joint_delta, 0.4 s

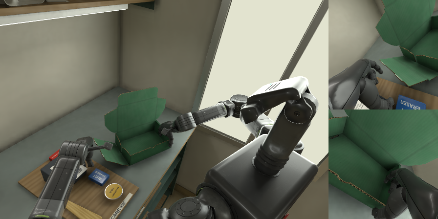R joints 83 34 -94 115 42 -85 87, 466 -91 894, -1 -4 -100, 100 -4 0, 47, tips 15 4 124, 14 90 124, 6 43 74, -10 41 66, -22 39 60. L joints 62 69 -61 108 73 -48 20, 505 277 946, 8 -18 -98, -93 35 -14, 45, tips 15 -6 122, 15 -88 123, 7 -44 74, -10 -40 66, -21 -39 60. Torso joints 290. Base. Camera -60 447 1621, 59 -56 -58, -60 -79 14

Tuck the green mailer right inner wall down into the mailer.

R496503499499504504500499t500501500i500500500m501500499r500500500l500500500 L483498490495486522501501t500500500i500500500m500500499r500500500l500500500 B500500500
